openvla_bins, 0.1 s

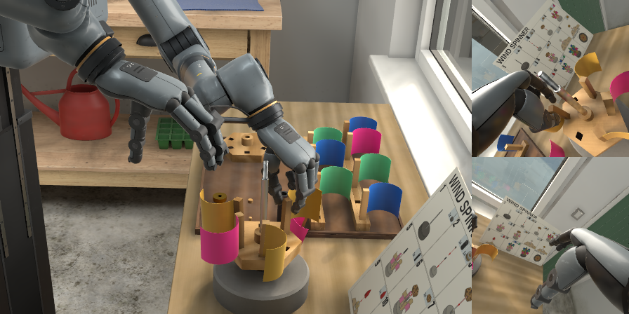R -78 -6 938, 19 90 40, 94 -4 -35, 96, tips 17 -13 122, 29 106 123, 6 107 125, -18 107 121. L 91 74 1239, 2 89 45, -80 -26 54, 11, tips 17 -27 123, 25 -65 125, 6 -43 74, -13 -40 66. Base. Camera 812, 2 -88 -47

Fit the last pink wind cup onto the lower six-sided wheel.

128 128 128 128 128 128 255 128 128 128 128 128 128 128 128 128 128 128 128 130 117 127 128 130 129 30 128 128 128 128 128 128 128 128 128 128 128 128 128 128 128
